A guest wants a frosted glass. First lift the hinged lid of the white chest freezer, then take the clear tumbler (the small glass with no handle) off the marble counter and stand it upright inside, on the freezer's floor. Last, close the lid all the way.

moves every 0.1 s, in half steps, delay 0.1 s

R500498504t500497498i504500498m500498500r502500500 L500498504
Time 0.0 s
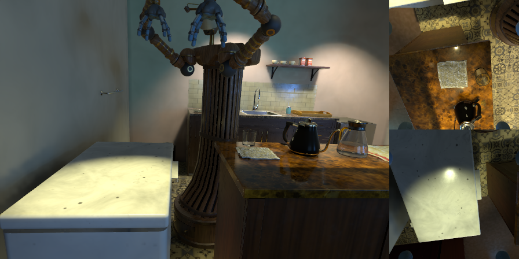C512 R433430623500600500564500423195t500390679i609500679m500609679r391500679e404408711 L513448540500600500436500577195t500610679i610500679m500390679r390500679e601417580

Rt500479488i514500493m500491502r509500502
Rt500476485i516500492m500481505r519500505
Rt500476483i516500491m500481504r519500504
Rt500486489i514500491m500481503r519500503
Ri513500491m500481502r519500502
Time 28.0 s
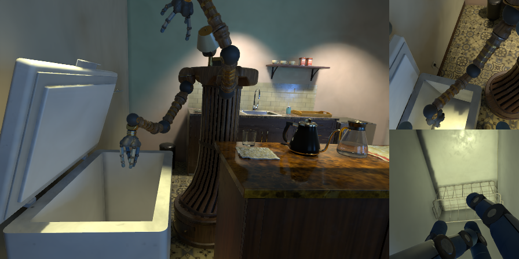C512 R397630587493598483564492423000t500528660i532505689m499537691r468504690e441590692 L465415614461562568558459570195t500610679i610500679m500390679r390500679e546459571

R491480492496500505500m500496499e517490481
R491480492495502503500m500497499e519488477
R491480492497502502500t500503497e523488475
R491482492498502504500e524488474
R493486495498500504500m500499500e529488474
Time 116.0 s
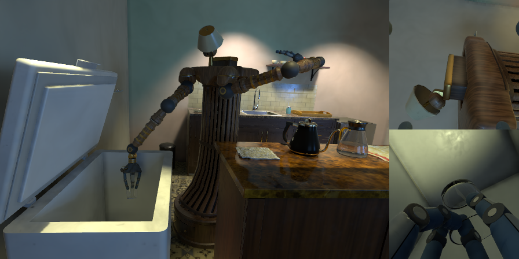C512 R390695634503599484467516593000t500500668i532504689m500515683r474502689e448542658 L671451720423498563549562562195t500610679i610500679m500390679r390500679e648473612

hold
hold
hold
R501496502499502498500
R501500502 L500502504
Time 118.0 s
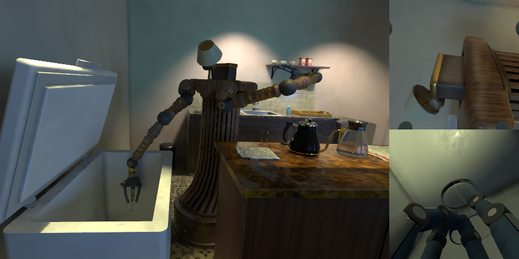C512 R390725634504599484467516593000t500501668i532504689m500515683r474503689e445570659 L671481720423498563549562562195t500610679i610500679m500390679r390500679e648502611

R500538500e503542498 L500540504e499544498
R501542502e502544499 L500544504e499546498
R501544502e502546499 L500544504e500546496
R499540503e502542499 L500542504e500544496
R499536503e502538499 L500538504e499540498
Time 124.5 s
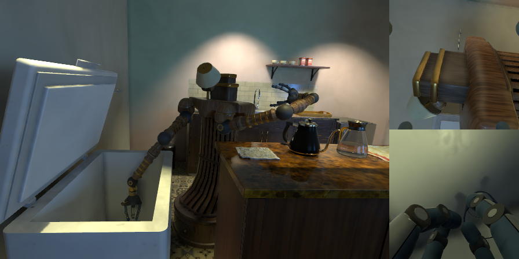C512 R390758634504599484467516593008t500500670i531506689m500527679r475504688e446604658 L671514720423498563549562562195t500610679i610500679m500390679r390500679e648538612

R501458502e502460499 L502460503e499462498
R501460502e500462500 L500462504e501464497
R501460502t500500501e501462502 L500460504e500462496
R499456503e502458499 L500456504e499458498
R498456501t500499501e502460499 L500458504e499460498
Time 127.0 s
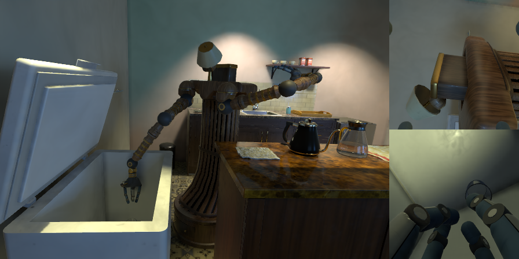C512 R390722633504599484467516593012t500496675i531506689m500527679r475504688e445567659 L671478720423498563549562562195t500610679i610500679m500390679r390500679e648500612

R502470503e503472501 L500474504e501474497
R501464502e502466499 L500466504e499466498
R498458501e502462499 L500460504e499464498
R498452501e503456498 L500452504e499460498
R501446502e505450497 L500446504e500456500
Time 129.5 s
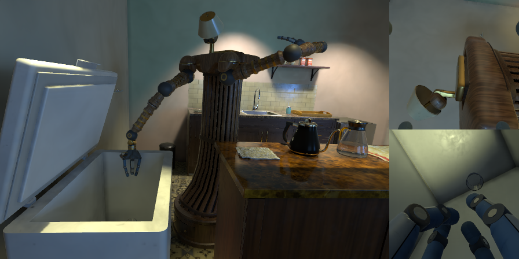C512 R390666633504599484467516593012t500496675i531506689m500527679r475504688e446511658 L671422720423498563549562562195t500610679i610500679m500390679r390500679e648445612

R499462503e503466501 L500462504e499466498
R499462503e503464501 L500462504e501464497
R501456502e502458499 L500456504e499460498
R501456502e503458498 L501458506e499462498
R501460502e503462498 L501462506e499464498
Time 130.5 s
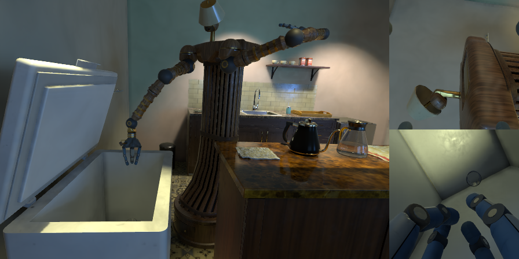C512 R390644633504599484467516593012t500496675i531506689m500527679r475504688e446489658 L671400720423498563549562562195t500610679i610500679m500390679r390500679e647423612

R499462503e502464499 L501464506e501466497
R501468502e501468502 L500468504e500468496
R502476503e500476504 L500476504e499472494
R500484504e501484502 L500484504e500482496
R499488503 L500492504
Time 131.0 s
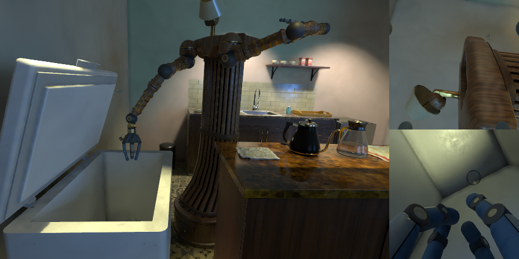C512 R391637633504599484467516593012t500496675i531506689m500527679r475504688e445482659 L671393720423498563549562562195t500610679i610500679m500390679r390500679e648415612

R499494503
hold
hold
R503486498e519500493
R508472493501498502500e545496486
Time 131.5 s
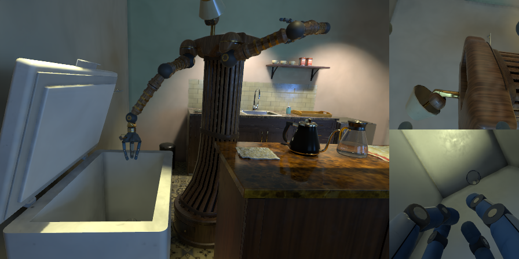C512 R390635633504599484467516593012t500496675i531506689m500527679r475504688e447481658 L671392720423498563549562562195t500610679i610500679m500390679r390500679e648415612

R514456488502496503500e564492479
R518440483502494503500e581488476
R520424475503494505500e600488477
R521414472503492505500e610494482
R524410470503492505500e599484487
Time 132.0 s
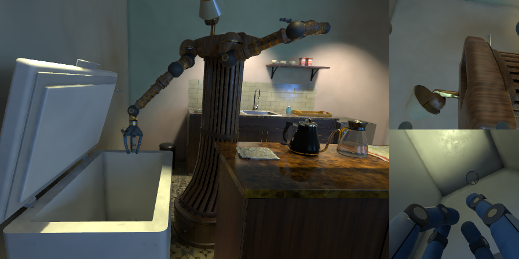C512 R395618627501599486462513591012t500496675i531506689m500527679r475504688e470478652 L671392720423498563549562562195t500610679i610500679m500390679r390500679e648415612

R525408472503492505500
R522408471503492505500
R521412472503492505500
R520422475503494505500e545450495
R518434480505494504500e537456497
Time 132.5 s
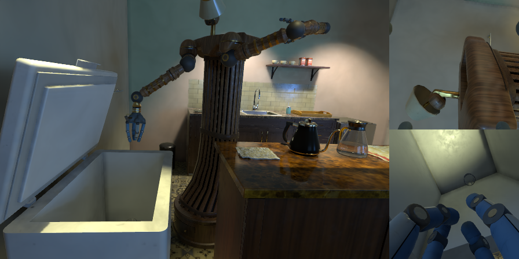C512 R401594618496599488455509589012t500496675i531506689m500527679r475504688e486465650 L671392720423498563549562562195t500610679i610500679m500390679r390500679e647414611

R513450486
R508468491501498502500
R503484498
hold
hold
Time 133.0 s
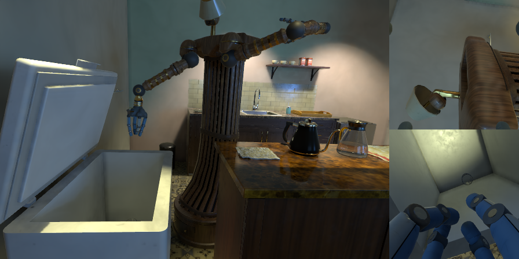C512 R403586616495599490453507588012t500496675i531506689m500527679r475504688e490461650 L671392720423498563549562562195t500610679i610500679m500390679r390500679e647415612

hold
Rm500501500
Rt500485507i512499502m500512504r487499503
Rt500455514i533498502m500538507r466498503
Rt500418509i557496497m500553506r430497496
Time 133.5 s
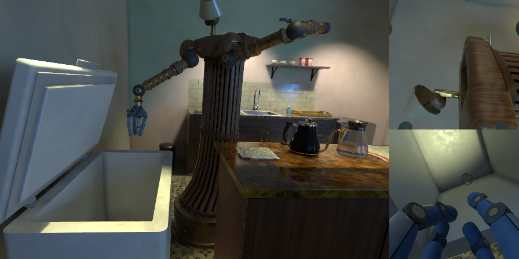C512 R403586616495599490453507588046t500477683i544505691m500542684r461503691e490461650 L671392720423498563549562562195t500610679i610500679m500390679r390500679e648415612

Rt500424499i563495489m500560497r431497488
Rt500443490m500546493r451498489
Rt500473492i525499491m500530492r477499491
Rt500488496i511500496r488499494
Rt500496498i505500498m500506498
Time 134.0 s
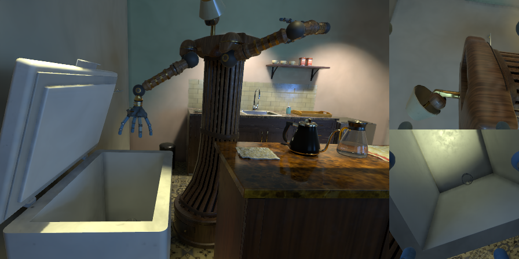C512 R403586616495599490453507588195t500391679i607500680m500608679r395500681e490461650 L671392720423498563549562562195t500610679i610500679m500390679r390500679e647415612

Rt500498499
hold
R499496503500498500500t500507500i498500499m500497500r502500499
R500484500t500515500i492500499m500491500r508500499
R500470496501498502500t500513500i489500500m500488500r511500500
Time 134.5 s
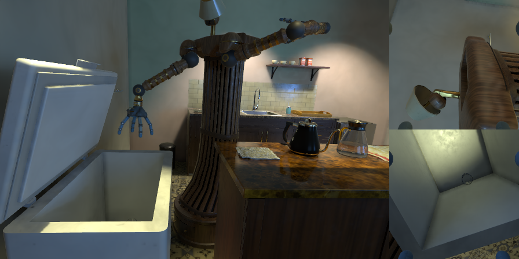C512 R403585615495599490452507588188t500398679i605500679m500606679r395500679e491460650 L671392720423498563549562562195t500610679i610500679m500390679r390500679e647415612

R499450491502496503500t500508500i488500500m500489500r512500500
R500434488502494503500t500505500i488500500m500489500r512500500e519466501
R500416484502494503500t500504500i488500500m500489500r512500500e517452502
R498406480503494505500t500505500i489500500m500489500r511500500e523452503
R499400478504492507500t500506500i495500500m500496500r505500500e523456503
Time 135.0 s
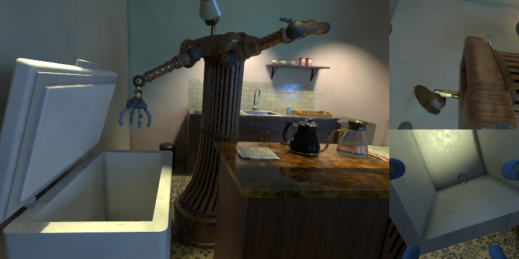C512 R403566611491599491448503585158t500409679i586500679m500587679r414500679e496450650 L671392720423498563549562562195t500610679i610500679m500390679r390500679e648414611

R500402479503492505500t500507500i496500500m500495500r504500500e525456507
R499398478503492505500t500499500i495500500m500495500r505500500e517456506
R499400478506492506500t500510501i477500499m500478499r523500499e516458507
R497398479504492507500t500502500i499500500m500499500r501500500e516460507
R497400479503492505500t500503500i506500500r494500500e514464508
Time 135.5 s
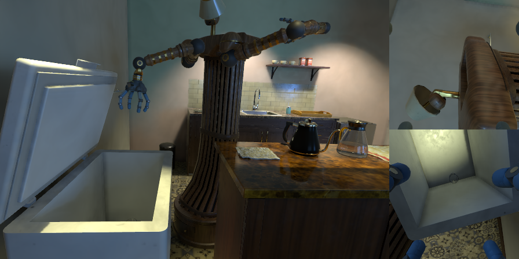C512 R402538604486599494441497581134t500419679i571500679m500572679r429500679e501437652 L671392720423498563549562562195t500610679i610500679m500390679r390500679e647414611

R500400479503492505500e508466507
R500400479503492505500e507464508
R499400478503492505500e505464509
R497400479504492507500e500466507
R499400478504492507500e497468506
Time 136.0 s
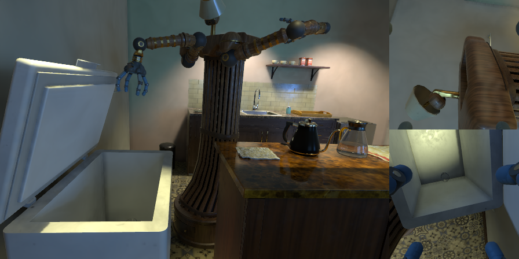C512 R401511597481598496435491576144t500418679i582500679m500581679r418500679e502426654 L671392720423498563549562562195t500610679i610500679m500390679r390500679e647414611

R500400479503492505500e495470507
R500400479503492505500e492470507
R498400480503492505500e488470507
R495400480503492505500e481470507
R491404480503492505500e472474504
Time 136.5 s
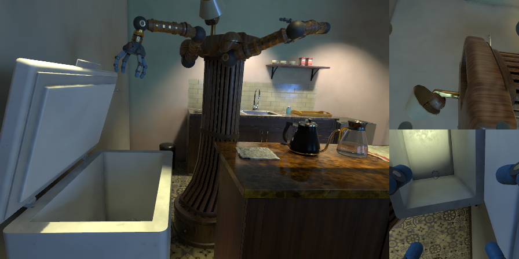C512 R401483590476597497430485570144t500418679i582500679m500582679r418500679e499417657 L671392720423498563549562562195t500610679i610500679m500390679r390500679e647414612

R474408478503492505500e457478502
R453420479503494505500e435484499
R426446485502496503500
R408474489
R397496493498498501500
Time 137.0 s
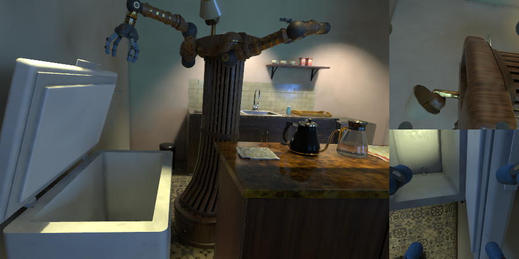C512 R385465584473596499428480566144t500418679i582500679m500582679r418500679e479414656 L672392720422498563549562562195t500610679i610500679m500390679r390500679e648414612

R398510495e394518504
R408532498
R424552500
R446574499
R465588499
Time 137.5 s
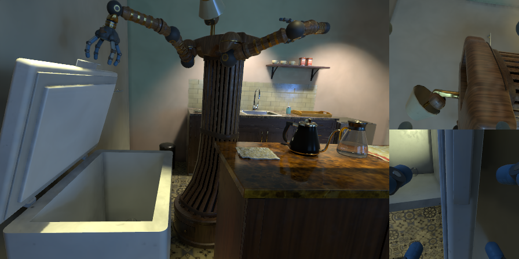C512 R362476583473596499427480566144t500418679i582500679m500582679r418500679e455423657 L671392720422498563549562562195t500610679i610500679m500390679r390500679e648414612

R475584501e484542493
R478570501e485532497
R483550503
R490534506
R496516505
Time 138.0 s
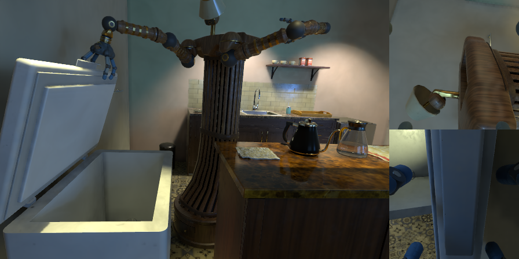C512 R356494582472596499427480566144t500418679i582500679m500582679r418500679e451432655 L671392720423498563549562562195t500610679i610500679m500390679r390500679e648414612

hold
hold
hold
R500498504
hold
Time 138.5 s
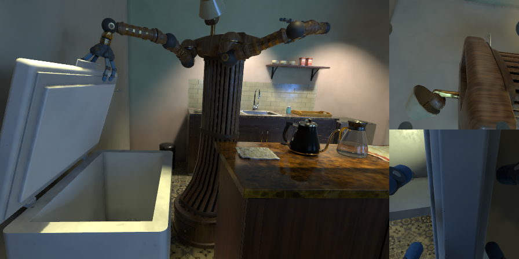C512 R356495582472596498427480566144t500418679i582500679m500582679r418500679e452432655 L671392720423498563549562562195t500610679i610500679m500390679r390500679e648414612

R500498507
hold
hold
hold
hold
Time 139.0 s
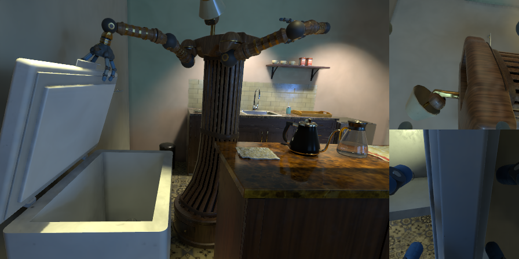C512 R356495582472596498427480566144t500418679i582500679m500582679r418500679e452432655 L671392720423498563549562562195t500610679i610500679m500390679r390500679e648414612

Re496518498
Re497532495
Re497534495
Re495532496
Re494532497
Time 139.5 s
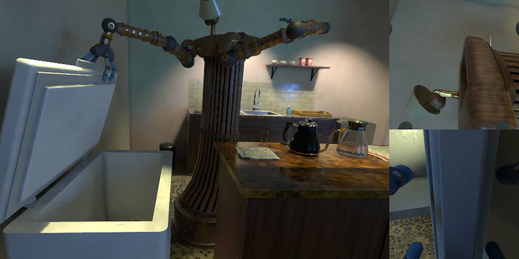C512 R356494582472596498427480566144t500418679i582500679m500582679r418500679e452439654 L671392720423498563549562562195t500610679i610500679m500390679r390500679e648414612

Re492530498
R500500507e490528499
Re491530501
Re488526500
R500498504e485528502
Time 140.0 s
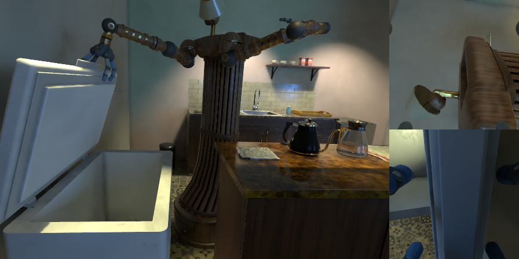C512 R356495582472596498427480566144t500418679i582500679m500582679r418500679e451446654 L671392720423498563549562562195t500610679i610500679m500390679r390500679e648414612

Re486528504
R507502505
R517502506
R523504508
R527504507
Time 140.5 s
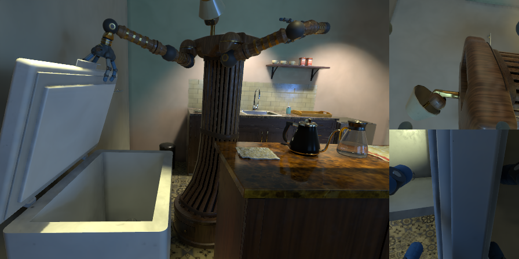C512 R359495583472596498427480566145t500418679i583501679m501583679r418500679e454452653 L671392720423498563549562562195t500610679i610500679m500390679r390500679e648415612

R534506506
R547510505501500497500m496497500
R565514509i495496500
R584520509501500497500i494495500m494495500
R598528510500500496500i492494501m493494501
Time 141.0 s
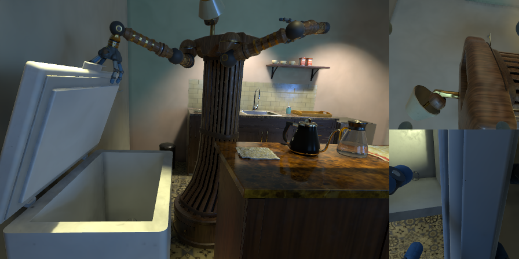C512 R372499584473596498427481566148t500418679i587503678m505586678r418500679e469458650 L671392720423498563549562562195t500610679i610500679m500390679r390500679e648415612

R605534511501500495500i492494501m492494501
R605540511i492493501m491493501
R604544512502500496500i492494500m492494500e589536506
R602548513501500495500i493494500m493494500e587530510
R601552511501500495500
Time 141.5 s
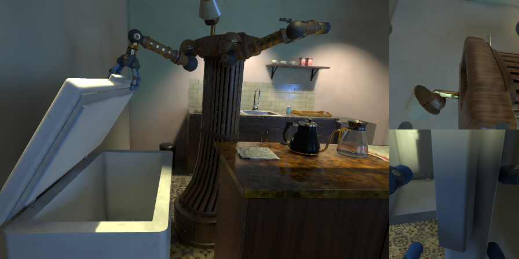C512 R399510586476597498426483565145t500418679i582500679m500582679r418500679e494469651 L671392720423498563549562562195t500610679i610500679m500390679r390500679e648414612

R598556510
R597558511501500495500
R594562510
R591566510501500495500m496495500e563536526
R587572510i496497500e560534528
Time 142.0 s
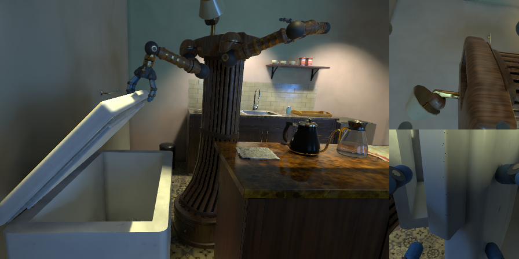C512 R423526587478598498426485565144t500418679i581499679m498582679r418500679e514481657 L671392720423498563549562562195t500610679i610500679m500390679r390500679e648414612

R585574511501500495500i496498500m497496500
R582578510m498496500
R577580509501500495500
R574584508i497499500
R570588508501500495500m499496500e533536529
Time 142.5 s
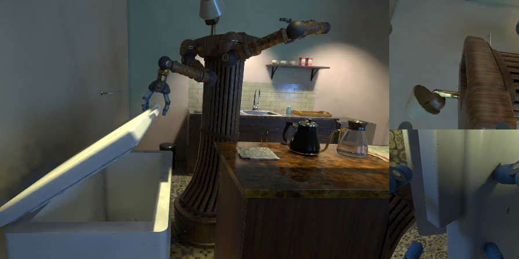C512 R444547589481598498425486565145t500418679i581499679m498582679r418500679e527493666 L671392720423498563549562562195t500610679i610500679m500390679r390500679e647414611

R565592509501500495500e527540531
R562592508500500493500e517550534
R558596508m499496500e514548531
R553598508500500496500i497499500e512538528
R548600507501500495500m500497500e505534525
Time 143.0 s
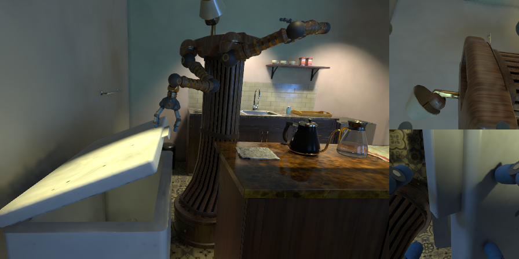C512 R460572590483599499425488565144t500418679i581499679m499581679r418500679e532505675 L671392720423498563549562562195t500610679i610500679m500390679r390500679e647414611

R545600506500500493500e501532522
R541604506i498500501e495534519
R535604505500500496500m500498501e489534518
R528600505500500496500m500499501e484530512
R522592506499500494500e482526508
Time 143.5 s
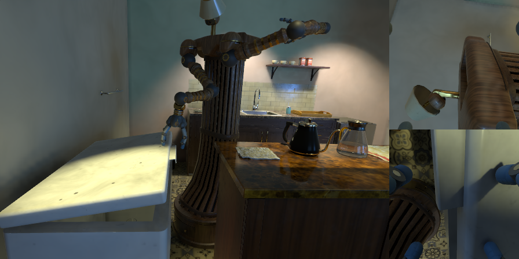C512 R470599591486599500425490566142t500418679i582500679m499580679r418500679e531514681 L672393720423498563549562562195t500610679i610500679m500390679r390500679e647414611

R516574504
R511558503m500501500
R505540501
R504528502501498497500m500502500
R502522503i501500500
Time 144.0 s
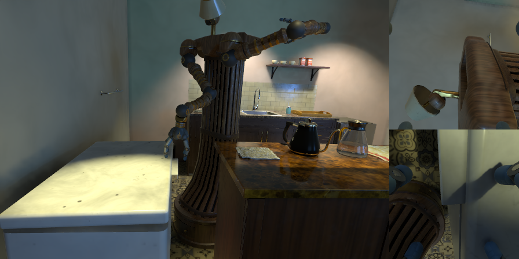C512 R473614591489599500425491565144t500418679i580499680m500581679r418500679e527519682 L672392720423498563549562562195t500610679i610500679m500390679r390500679e647414611

R502522503499500498500i502501499
R502522503
R501520502
R501518502m501500500
Ri501499501
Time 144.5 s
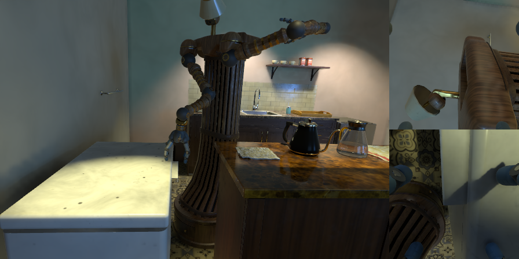C512 R474618591487599499425491565146t500418679i582502678m500584679r418500679e525520682 L672393721423498563549562562195t500610679i610500679m500390679r390500679e647414611

Ri501498501m500498500
hold
Rt500498500i503497501m500499501r498500500
R496504505t500493500i509497501m500505501r492500500
R496492505t500487500i517497501m500512501r487500500
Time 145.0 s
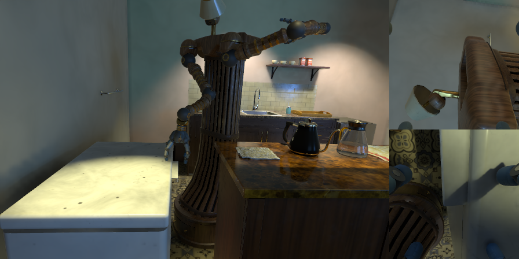C512 R474618591487599499425491566150t500415679i584500679m500584679r416500679e526520683 L672393720423498563549562562195t500610679i610500679m500390679r390500679e647414611

R497470502t500488499i520498499m500517500r487500500
R498444501i510500499m500510499e519474489
R501424502t500497500i501501500m500502500
R499414503i496501500
R499418503i497501500
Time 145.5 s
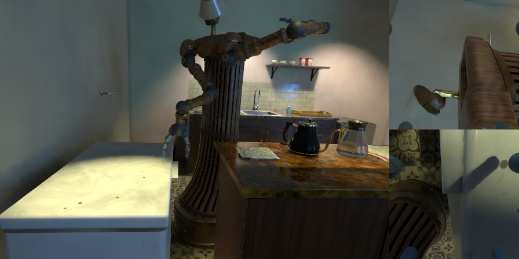C512 R474602591489599499425493565176t500403679i599499679m500598679r403500679e532515682 L671392720423498563549562562195t500610679i610500679m500390679r390500679e647414611

R499432503m500499500
R498448501
R498464501
R498482501e505486493
hold
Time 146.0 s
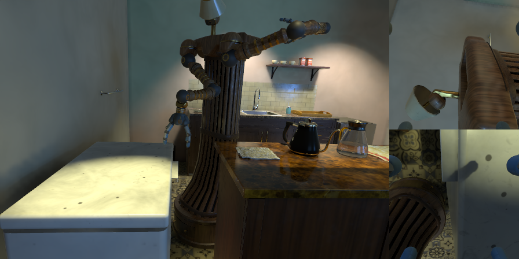C512 R474590591489599499425493565175t500403679i597500679m500597679r403500679e535511681 L672392720423498563549562562195t500610679i610500679m500390679r390500679e647414611

hold
hold
hold
hold
hold
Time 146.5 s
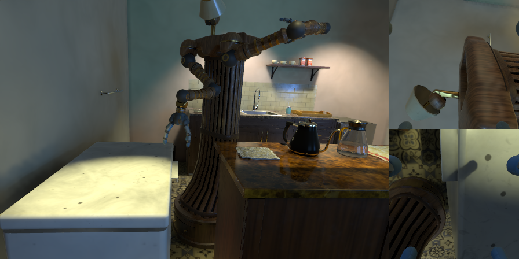C512 R474590591489599499425492565175t500403679i597500679m500597679r403500679e535510681 L672392720423498563549562562195t500610679i610500679m500390679r390500679e647414612

R500500500
hold
hold
hold
hold
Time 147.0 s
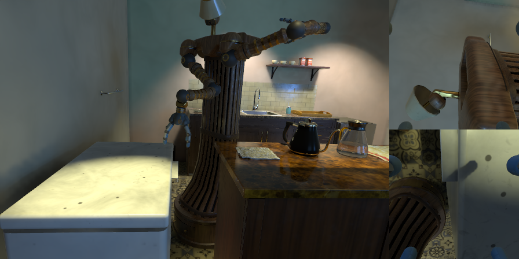C512 R474590591489599499425492565175t500403679i597500679m500597679r403500679e535510680 L672392720423498563549562562195t500610679i610500679m500390679r390500679e647414612

hold
hold
hold
hold
hold
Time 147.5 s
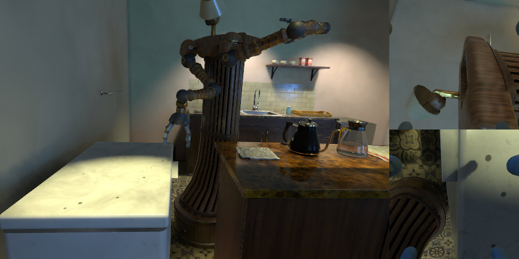C512 R474590591489599499425492565175t500403679i597500679m500597679r403500679e535510680 L672392720423498563549562562195t500610679i610500679m500390679r390500679e647414612

hold
hold
hold
hold
hold
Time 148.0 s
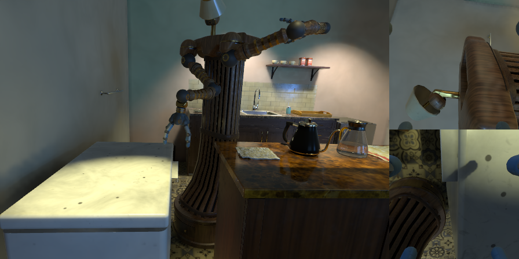C512 R474590591489599499425492565175t500403679i597500679m500597679r403500679e535510680 L672392720423498563549562562195t500610679i610500679m500390679r390500679e647414612

hold
hold
hold
hold
hold
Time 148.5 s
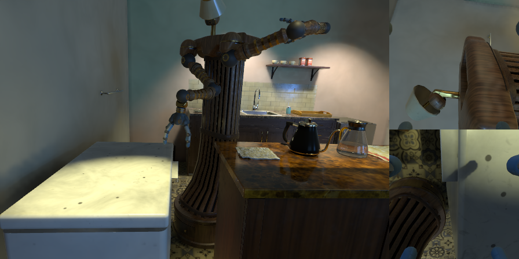C512 R474590591489599499425492565175t500403679i597500679m500597679r403500679e535510680 L672392720423498563549562562195t500610679i610500679m500390679r390500679e647414612

done
